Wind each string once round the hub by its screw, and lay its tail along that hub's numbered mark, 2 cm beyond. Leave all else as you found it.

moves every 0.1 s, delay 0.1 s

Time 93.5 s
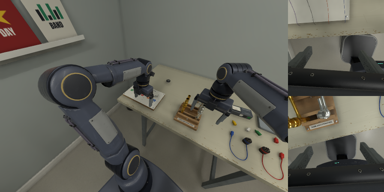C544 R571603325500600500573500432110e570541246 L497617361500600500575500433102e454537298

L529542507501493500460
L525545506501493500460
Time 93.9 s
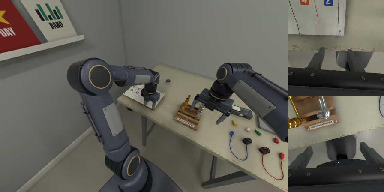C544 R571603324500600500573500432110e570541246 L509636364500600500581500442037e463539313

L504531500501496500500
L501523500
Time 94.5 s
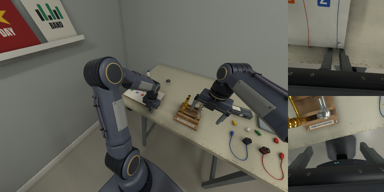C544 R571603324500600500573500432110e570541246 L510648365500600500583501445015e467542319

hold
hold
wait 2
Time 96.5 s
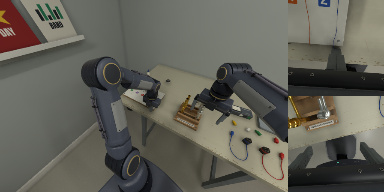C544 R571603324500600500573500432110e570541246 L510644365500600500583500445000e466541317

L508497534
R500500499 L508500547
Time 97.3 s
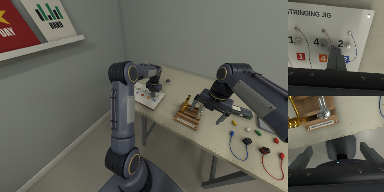C544 R571603324500600500573500432110e570541245 L516642399500600499583499445000e478553336

L523499511
L525498501
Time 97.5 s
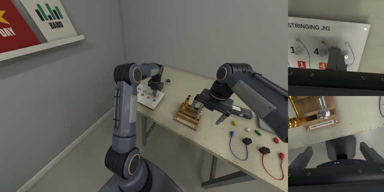C544 R571603324500600500573500432110e570541245 L522643404500600499583499445000e483557341

L524498491
L519499483
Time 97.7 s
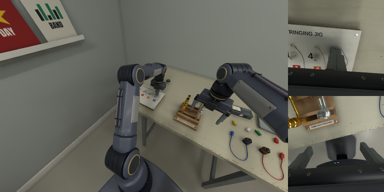C544 R571603324500600500573500432110e570541245 L527642403500600500583500445000e485558341

L510499476
L499499472
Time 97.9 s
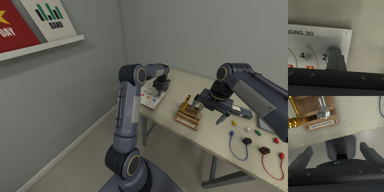C544 R571603324500600500573500432110e570541245 L529642400500600500583500445000e486557340

L486499470
L475500470
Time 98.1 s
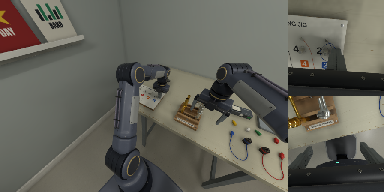C544 R571603324500600500573500432110e570541245 L527643393500600500583500445000e483552336

L467500470
L463500469
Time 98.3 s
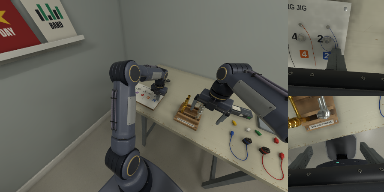C544 R571603324500600500573500432110e570541246 L523643388500600500583500445000e480550333

L463500470
L465500471
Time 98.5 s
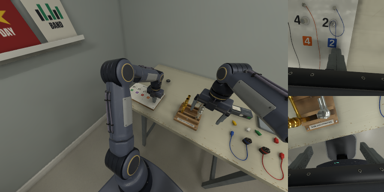C544 R571603324500600500573500432110e570541246 L515643382501600500583500445000e475547328

L474500477
L482500482
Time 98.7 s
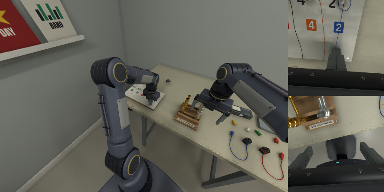C544 R571603324500600500573500432110e570541246 L507643376501600500583500445000e468543321

L491500489
hold
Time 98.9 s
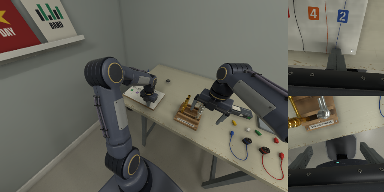C544 R571603324500600500573500432110e570541246 L505643373501600500583500445000e467542320

L500499498
hold
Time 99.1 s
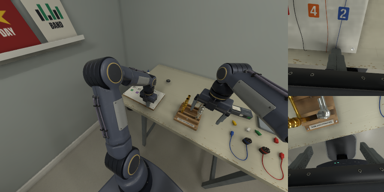C544 R571603324500600500573500432110e570541246 L505643373500600500583500445000e467542319

L500499498500500500515
hold
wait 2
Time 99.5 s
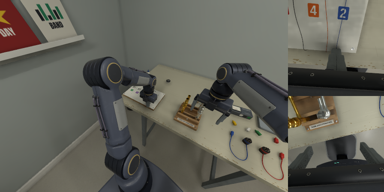C544 R571603324500600500573500432110e570541246 L505643373500600500583500445000e467542319

hold
hold
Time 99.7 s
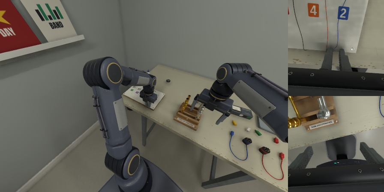C544 R571603324500600500573500432110e570541246 L505643373500600500583499445015e467542319

hold
L497497496
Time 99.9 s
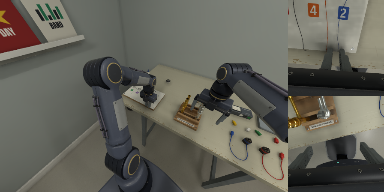C544 R571603324500600500573500432110e570541246 L505643373500600500583499445015e467542319

L493493492
L486493493
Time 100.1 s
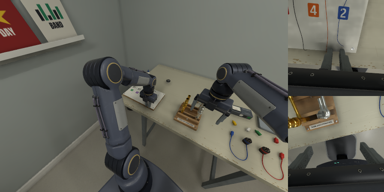C544 R571603324500600500573500432110e570541246 L504643372500600500583499445015e466541318

L480496498
L482505502
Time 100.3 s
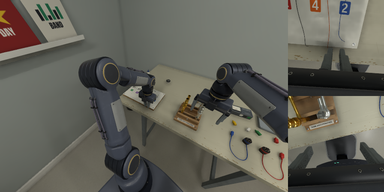C544 R571603324500600500573500432110e570541246 L502642371501600500583500445015e465541317

L490512502
L497515501500500501500
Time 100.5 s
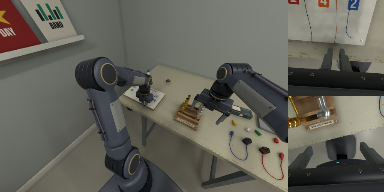C544 R571603324500600500573500432110e570541246 L498642372501600500583499445015e464541316

L499513500
L500508500
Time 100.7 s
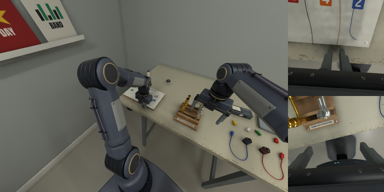C544 R571603324500600500573500432110e570541246 L497646372500600500583500445015e464541318

hold
hold
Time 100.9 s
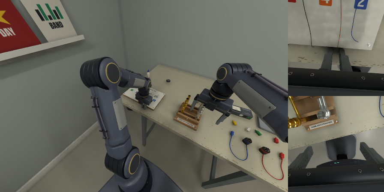C544 R571603324500600500573500432110e570541246 L497648372500600500583500445015e465542319

L500499498500500500497
L500499498500500500496
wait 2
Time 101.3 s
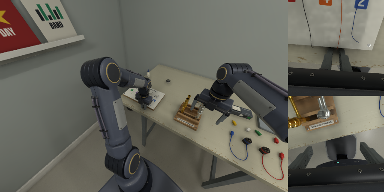C544 R571603324500600500573500432110e570541246 L497648372500600499583500445015e465542319

hold
L501499499501500500497
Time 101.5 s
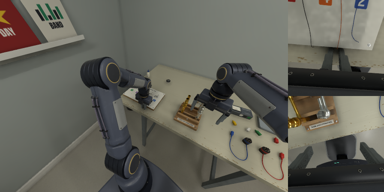C544 R571603324500600500573500432110e570541246 L497648372500600500583500445011e465542319

hold
L500499499500500500497
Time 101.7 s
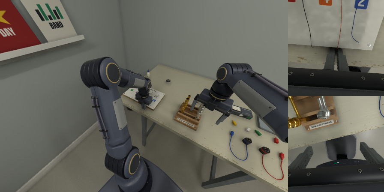C544 R571603324500600500573500432110e570541246 L497648372500600500583500445006e465542319

hold
hold
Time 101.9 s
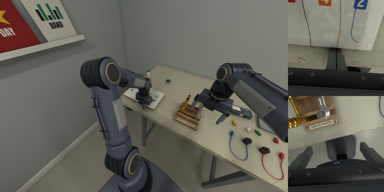C544 R571603324500600500573500432110e570541246 L497648373500600500583500445000e465542319

hold
L500492499
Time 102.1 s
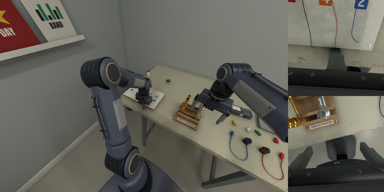C544 R571603324500600500573500432110e570541246 L497648373500600500583500445000e465542319

L501483499
L504481507
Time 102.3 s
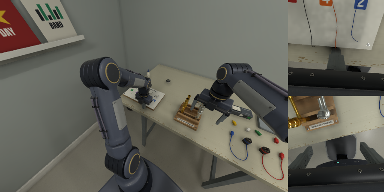C544 R571603324500600500573500432110e570541246 L497645373500600500583500445000e464541317

L507488519
L509497534
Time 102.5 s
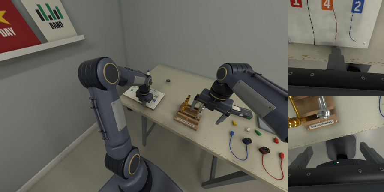C544 R571603324500600500573500432110e570541246 L499642376500600500583500445000e465542319

L509500546
L508500553
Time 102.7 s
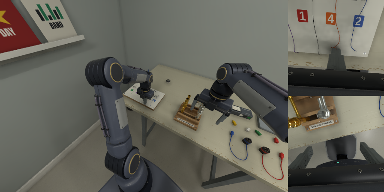C544 R571603324500600500573500432110e570541246 L501643385500600499583500445000e469545325

L507499554
L509499549
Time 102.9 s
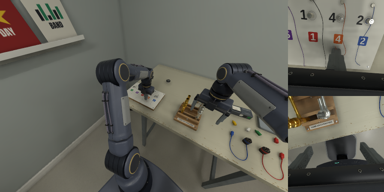C544 R571603324500600500573500432110e570541246 L502643394500600499583500445000e471547329

L511499540
L515499529
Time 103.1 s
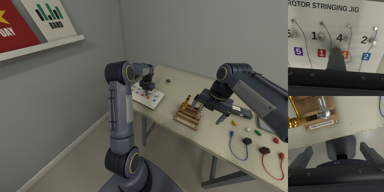C544 R571603324500600500573500432110e570541245 L504643404500600499583500445000e474552336

L519498522
L523498511
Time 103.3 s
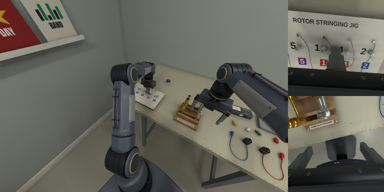C544 R571603324500600500573500432110e570541245 L508643411500600499583500445000e479558342

L526499501
L524499490e506500500
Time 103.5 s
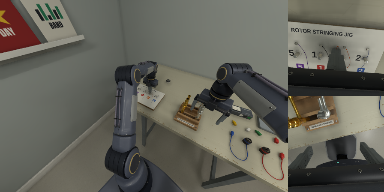C544 R571603324500600500573500432110e570541245 L512642412500600499583500445000e481560343

L519498483e501494494
L509498477
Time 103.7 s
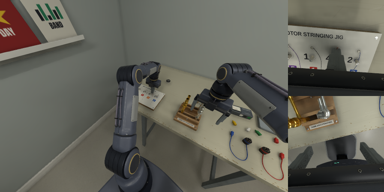C544 R571603324500600500573500432110e570541245 L516643409500600500583500445000e482560343

L499499473
L486500470
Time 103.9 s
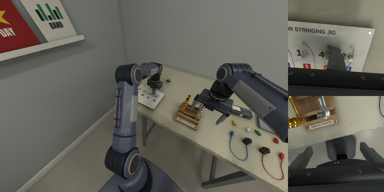C544 R571603324500600500573500432110e570541245 L518643405500600500583500445000e482558341

L475500469
L466500469
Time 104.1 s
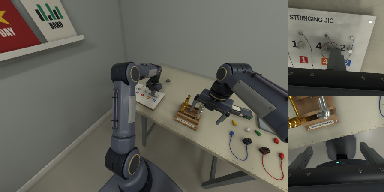C544 R571603324500600500573500432110e570541245 L513643397500600500583500445000e477552335

L463500469
L463500470
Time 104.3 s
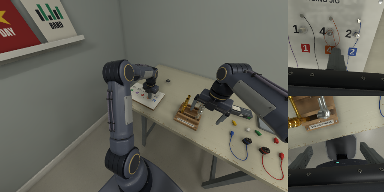C544 R571603324500600500573500432110e570541246 L507643393500600500583500445000e474550333

L466500471500500500500
L474500476
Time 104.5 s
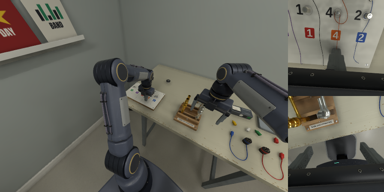C544 R571603324500600500573500432110e570541246 L500643387500600500583500445000e470546327

L483500482
L491500490
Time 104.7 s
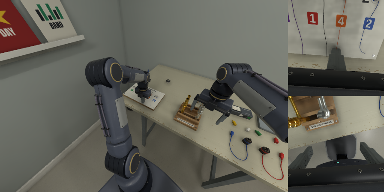C544 R571603324500600500573500432110e570541246 L495643383500600500583500445000e466544323

hold
L499499498
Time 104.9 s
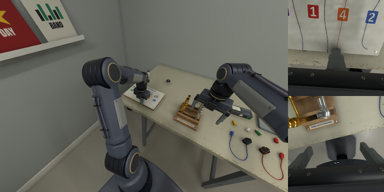C544 R571603324500600500573500432110e570541246 L494644381500600500583500445000e465543321

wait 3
L501499499500500500515
L501500500
